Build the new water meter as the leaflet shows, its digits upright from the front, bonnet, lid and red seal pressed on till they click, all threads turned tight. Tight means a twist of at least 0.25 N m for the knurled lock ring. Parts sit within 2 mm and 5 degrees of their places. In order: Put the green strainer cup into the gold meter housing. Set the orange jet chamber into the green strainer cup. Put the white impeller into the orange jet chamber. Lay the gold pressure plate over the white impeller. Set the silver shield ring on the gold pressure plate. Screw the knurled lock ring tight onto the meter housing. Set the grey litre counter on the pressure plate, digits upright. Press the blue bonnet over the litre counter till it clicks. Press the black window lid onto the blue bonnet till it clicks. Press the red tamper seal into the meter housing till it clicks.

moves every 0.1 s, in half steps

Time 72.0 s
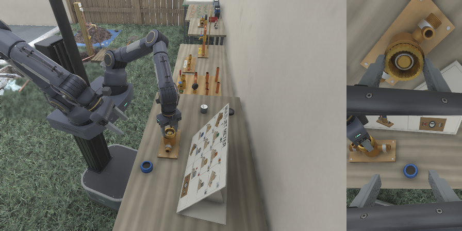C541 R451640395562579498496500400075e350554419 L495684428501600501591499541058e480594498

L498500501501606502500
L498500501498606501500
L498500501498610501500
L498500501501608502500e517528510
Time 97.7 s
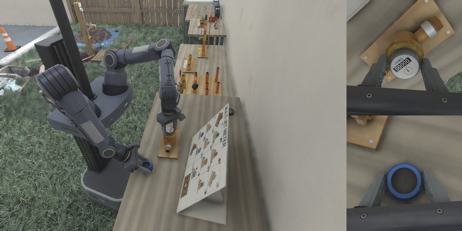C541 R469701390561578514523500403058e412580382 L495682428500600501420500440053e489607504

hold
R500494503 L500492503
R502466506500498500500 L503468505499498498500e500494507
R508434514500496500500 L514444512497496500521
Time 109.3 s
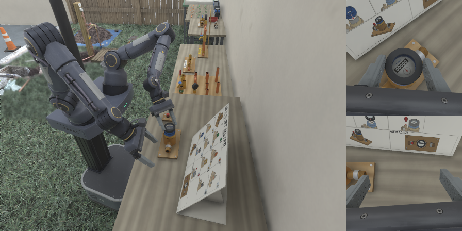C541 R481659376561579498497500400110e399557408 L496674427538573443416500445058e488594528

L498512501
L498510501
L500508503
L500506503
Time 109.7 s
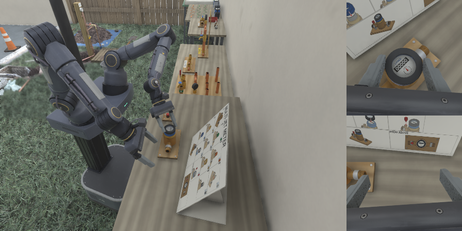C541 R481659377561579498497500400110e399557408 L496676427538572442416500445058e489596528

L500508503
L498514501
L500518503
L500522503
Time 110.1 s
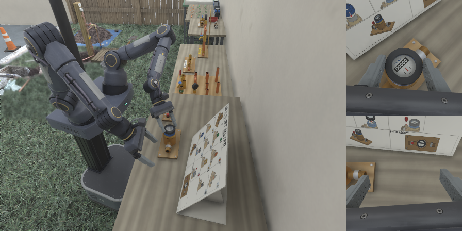C541 R481659377561579498497500400110e399557408 L496676427539571442416500445058e490597528

R500500500 L500526503
L500530503
L500534503
hold
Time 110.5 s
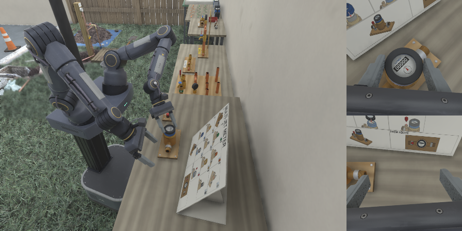C541 R481660377561579498497500400110e399557408 L496677426539570441416501446059e490598528

hold
hold
L500520503
L500514503
L498506501
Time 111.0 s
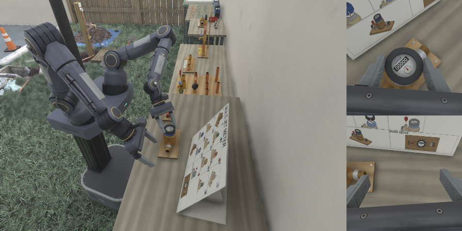C541 R481660377561579498497500400110e399558408 L496677426539571441416500446058e490598528

L498500501
L498498501e500502497
L498496501
hold
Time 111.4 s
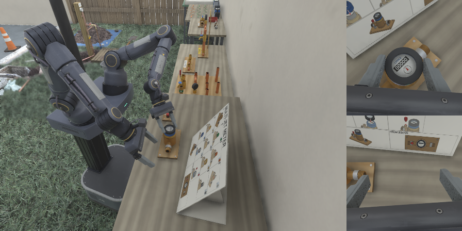C541 R481660376561579498497500400110e399557408 L496677426538572442416500445058e490597528

hold
L498498501500498500510
L498498501500498500508
hold
hold
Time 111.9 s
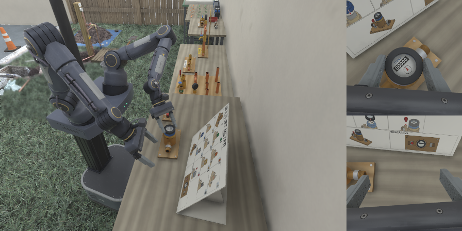C541 R481659376561579498497500400110e399557408 L496677426538572443417500445059e490597527

hold
hold
hold
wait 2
L492472516500498500500
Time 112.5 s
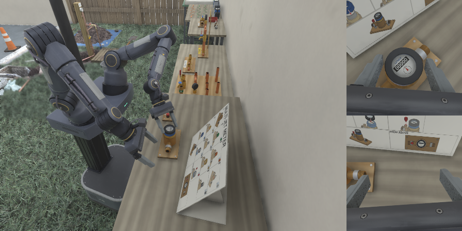C541 R481660376561579498497500400110e399557408 L496676427538573443417500444066e490597527

L485450538501494502467
L482464569501482502500
L485496594502468503500e487478544
L489520603504452502500e496496522
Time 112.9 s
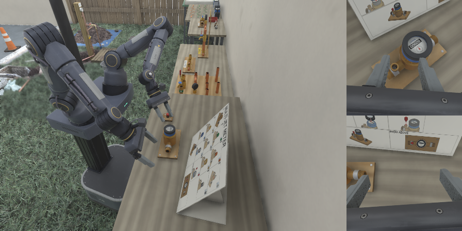C541 R481660377561579498497500400110e399557408 L493670440544574449425500434045e485589535

L493536605505440504500e504506499
L493544601505434507500e510514483
L493550601505434507500e514522478
L493554598503442505500e517532486
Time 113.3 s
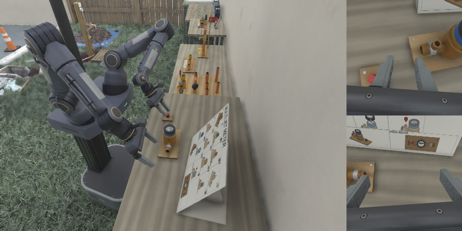C541 R481660376561579498497500400110e399557408 L491681464560577479467500406033e487591534

L494556592502452503500e519538496
L496552571502468503500
L497542551501480502500
L498524528
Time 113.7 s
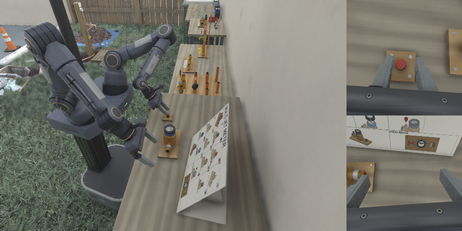C541 R481660377561579498497500400110e399557408 L491691478561579492488500401033e491598534

hold
hold
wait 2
L503508500501500502500
L506516501
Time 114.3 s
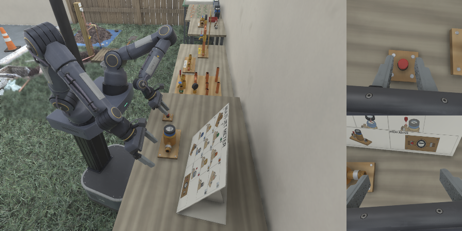C541 R481660377561579498497500400110e399557408 L491692478561579493488500401033e491600534

L506518501
L503516500500500500475
L501512502
hold
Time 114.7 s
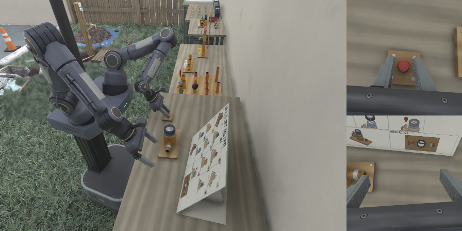C541 R481660377561579498497500400110e399557408 L492696478561579493488501401023e492602534

L500500500
hold
hold
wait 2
L499470496499504498500e492478513
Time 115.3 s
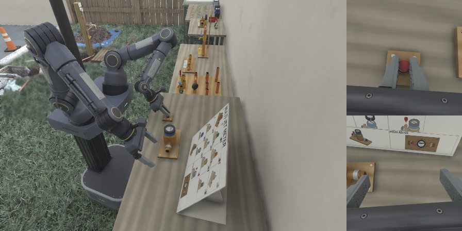C541 R481660377561579498497500400110e399557408 L493696478561579493489501401016e492602534

L501444487499512498500e481454528
L507434461498532501500e470442534
L508442438500550500500e471450532
L510454424500564500500e477464533
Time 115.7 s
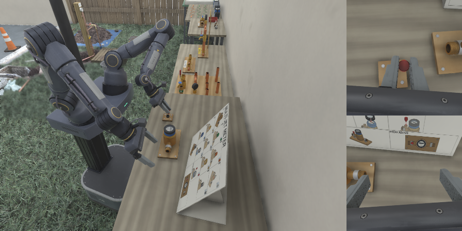C541 R481660377561579498497500400110e399557408 L494685472559579483472500404016e487592539

L509470423498570501500
L508480428498572501500
L505488431497570500500
L505494431497562500500
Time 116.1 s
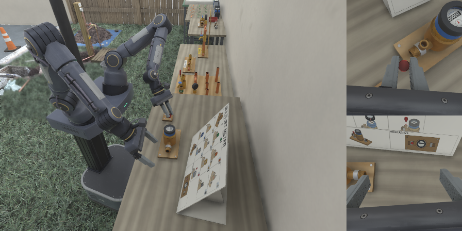C541 R481660377561579498497500400110e399557408 L496679454540579454425500434016e484588544

L506498432498550501500e504502478
L508504438500538500500e510510469
L504508451500526500500
L502506474499512498500
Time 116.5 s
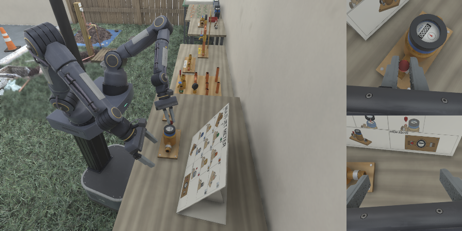C541 R481660376561579498497500400110e399557408 L497680442526579445410500457016e485589538

hold
hold
hold
L497502502
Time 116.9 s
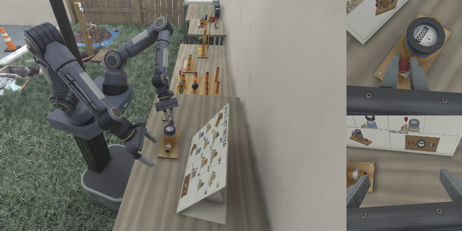C541 R481660377561579498497500400110e399557408 L497680440525579443408500460016e486590538

L495508503
L495512503
L497514502
L498512501
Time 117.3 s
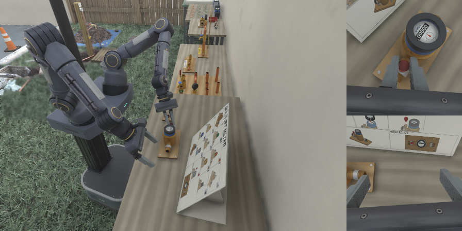C541 R481660377561579498497500400110e399557408 L497683440525579443408500460016e487592538

L500510503501500502500
L500510503
L497510502500500500500
L497512502
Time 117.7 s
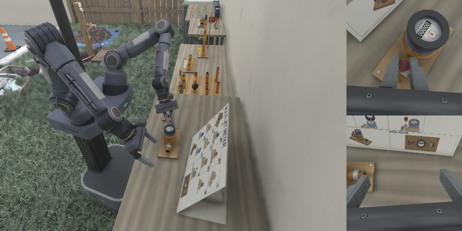C541 R481659377561579498497500400110e399557408 L497684440525579443408500460016e488593537

L497516502
L497520502
L497524502
hold
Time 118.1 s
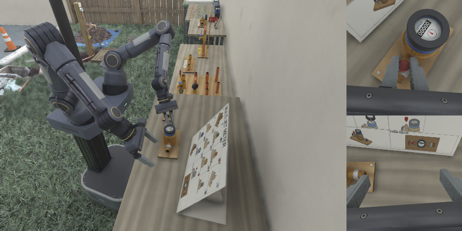C541 R481659377561579498497500400110e399557408 L497685440525578442408500460016e488595538

hold
L498522504
hold
hold
L497514502
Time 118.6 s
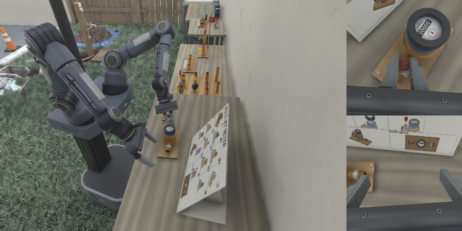C541 R481660377561579498497500400110e399558408 L497685440525578442408500460016e489595538

L497508502
L497504502
L497498502
L498496501
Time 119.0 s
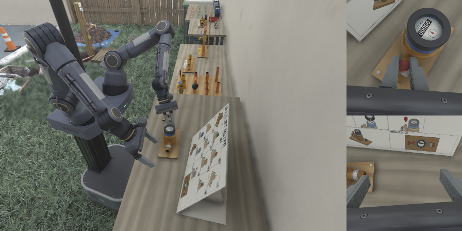C541 R481660376561579498497500400110e399558408 L497685440524579443408500460016e488594537

L498494501
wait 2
L498496501500500500510
L498496501500500500508
hold
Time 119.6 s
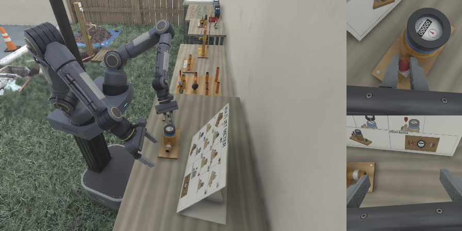C541 R481659377561579498497500400110e399557408 L497685440524579444408500460016e488593537

hold
hold
hold
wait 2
L497500502
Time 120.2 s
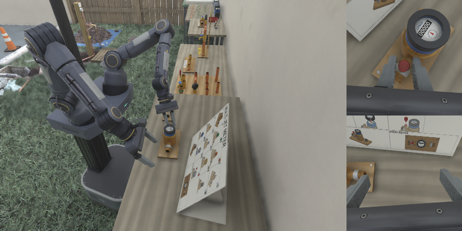C541 R481660377561579498497500400110e399557408 L497685440524579444408500460024e487593537

L496496505
L490474510500498500500
L482448515500496500540
L465432520499486498540e467448519
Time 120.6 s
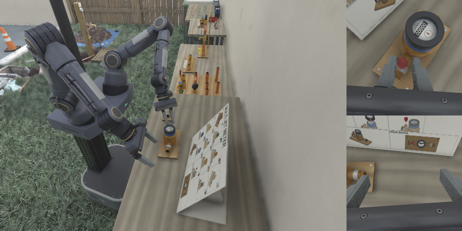C541 R481660376561579498497500400110e399557408 L496681441525579444409500459024e484588539

L448426524500476500540e462446515
L442430526500472500540
L442436526500474500540
L448448524500480500540
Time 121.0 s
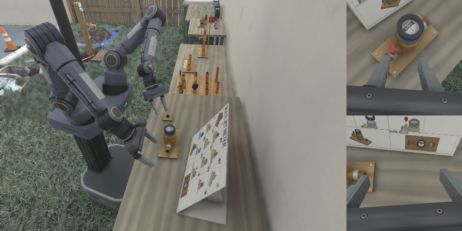C541 R481660377561579498497500400110e399557408 L484664447535579449418500442051e474575541

L459464519500488500540
L476480512501496502540
L492494503501500502530
L498500501500500500500
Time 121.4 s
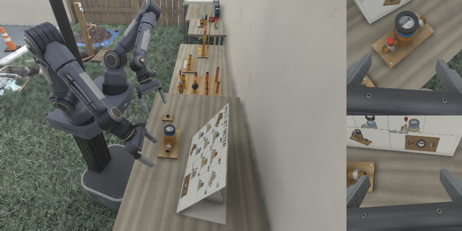C541 R481660377561579498497500400110e399557408 L478659450537579452421499438109e469570542

hold
hold
hold
hold
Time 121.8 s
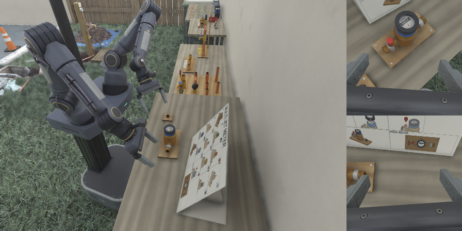C541 R481660377561579498497500400110e399557408 L478660450538579452421500438110e469570542

hold
hold
hold
hold
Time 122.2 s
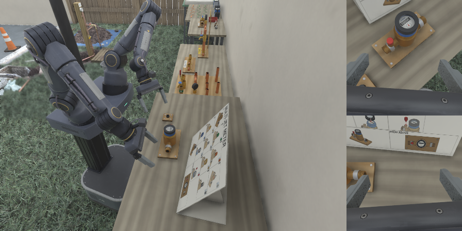C541 R481660377561579498497500400110e399557408 L478660450538579452421500438110e469570542

done
